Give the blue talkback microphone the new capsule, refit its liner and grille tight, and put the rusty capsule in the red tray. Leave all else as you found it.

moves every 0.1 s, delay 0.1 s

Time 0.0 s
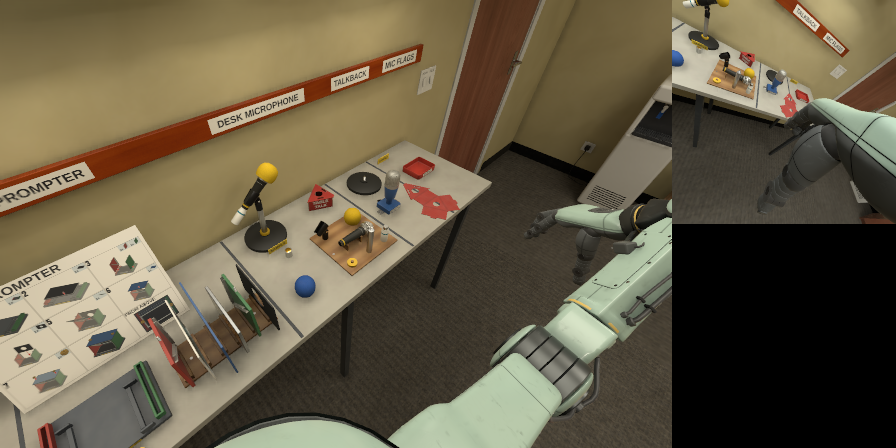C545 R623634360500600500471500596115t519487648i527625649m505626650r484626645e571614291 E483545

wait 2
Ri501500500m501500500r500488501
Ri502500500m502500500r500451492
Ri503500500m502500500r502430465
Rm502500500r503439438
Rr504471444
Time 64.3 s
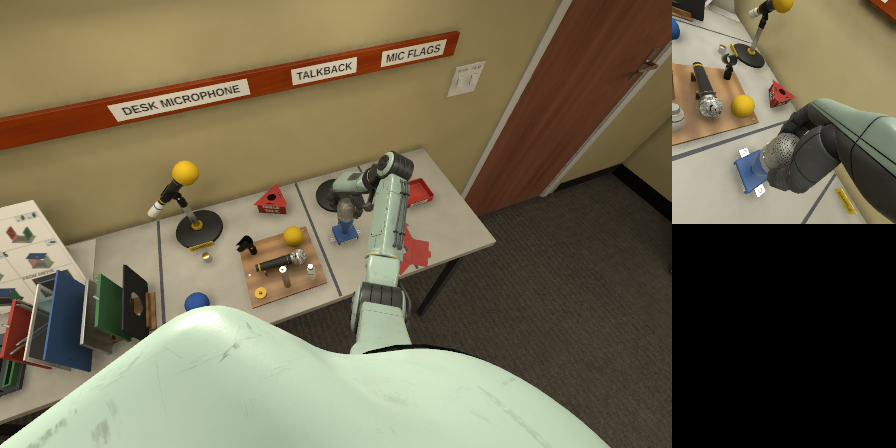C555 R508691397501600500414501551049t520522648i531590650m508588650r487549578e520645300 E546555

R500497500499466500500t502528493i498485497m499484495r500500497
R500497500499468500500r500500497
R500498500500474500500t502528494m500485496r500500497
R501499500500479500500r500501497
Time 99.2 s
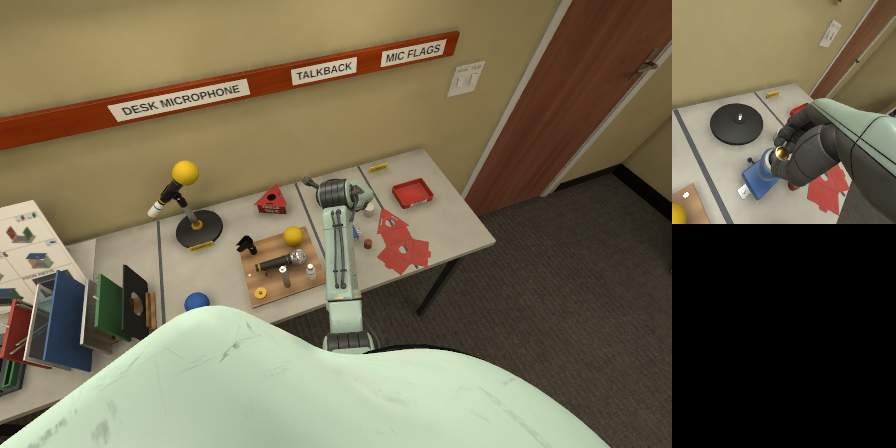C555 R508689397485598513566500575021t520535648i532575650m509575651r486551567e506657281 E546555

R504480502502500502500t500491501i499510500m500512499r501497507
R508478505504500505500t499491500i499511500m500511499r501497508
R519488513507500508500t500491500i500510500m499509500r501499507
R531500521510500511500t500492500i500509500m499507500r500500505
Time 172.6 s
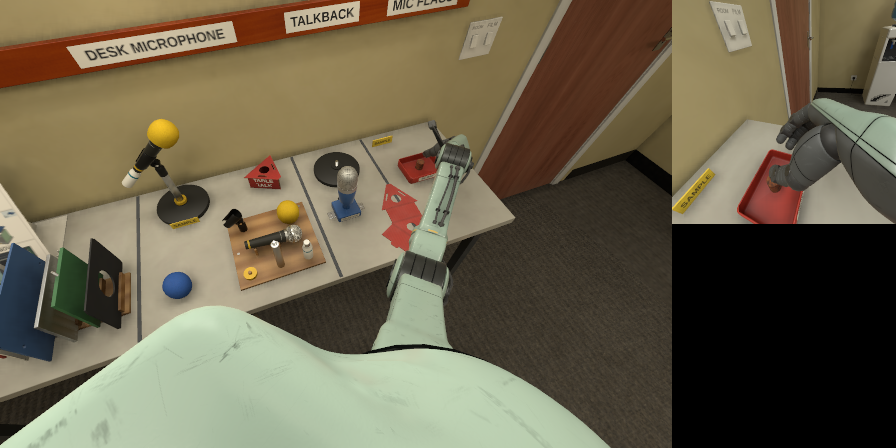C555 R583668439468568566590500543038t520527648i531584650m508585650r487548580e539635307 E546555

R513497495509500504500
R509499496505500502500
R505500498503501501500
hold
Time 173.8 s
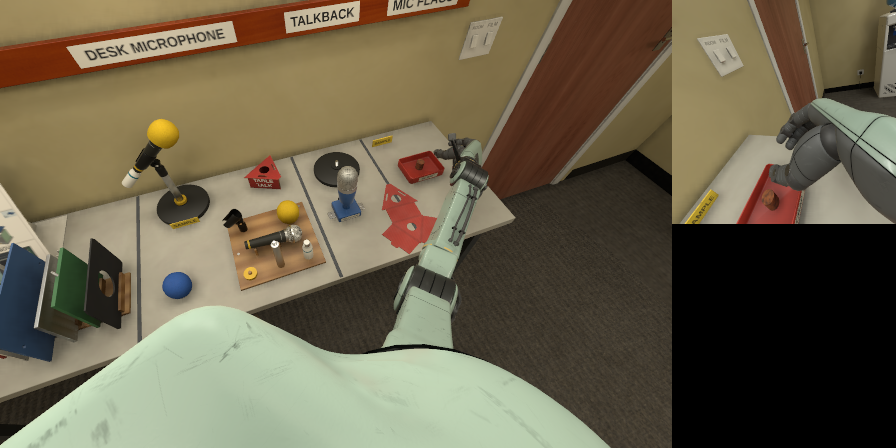C555 R588667437466558574591500542038t520527648i531584650m508585650r487548580e541637304 E546555

hold
hold
hold
hold
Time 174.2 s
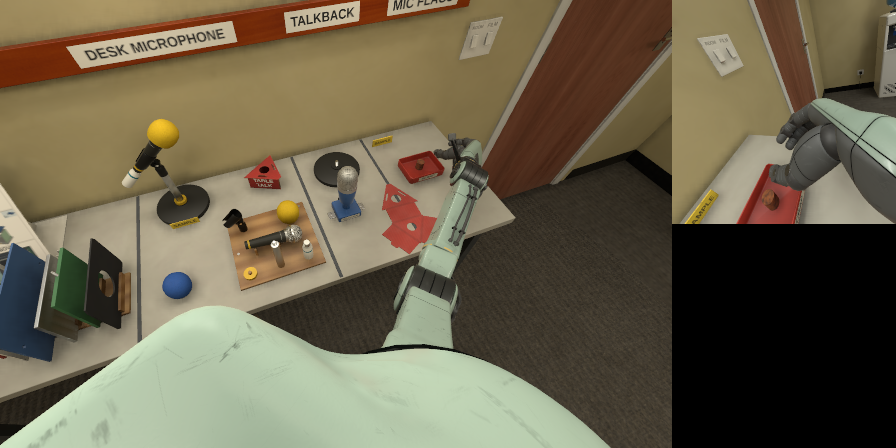C555 R588667437466558574591500542038t520527648i531584650m508585650r487548580e541637304 E546555

done
